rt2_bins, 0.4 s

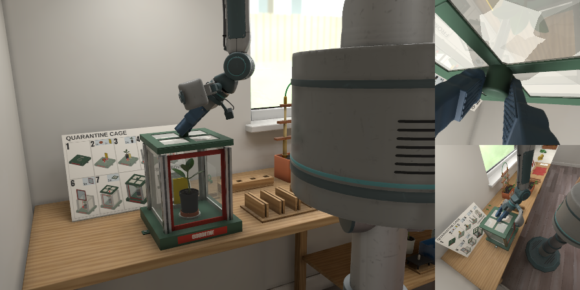R 383 426 305, 17 69 -70, -97 24 0, 26. Base. Camera -646 294 477, 98 3 -21, 2 -100 -3

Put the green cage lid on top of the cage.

0 129 128 122 127 130 128 252 128 128 128
